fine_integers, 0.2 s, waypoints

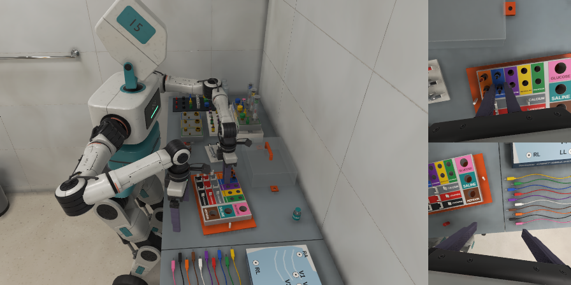R 340 -379 168, 0 0 -100, 0 -100 0, 128. L 465 -48 47, 0 0 -100, 34 -94 0, 24. Base. Camera 534 -1110 994, -10 81 -58, 99 13 2
33962,-37929,16799,-31413,-1,-5,12800,46511,-4806,4681,-30940,-5361,-20,2391,0,0,0

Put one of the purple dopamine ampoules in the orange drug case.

33962,-37929,16799,-31413,-1,-5,12800,46487,-4710,7381,-30935,-5367,-16,2391,2,1,0
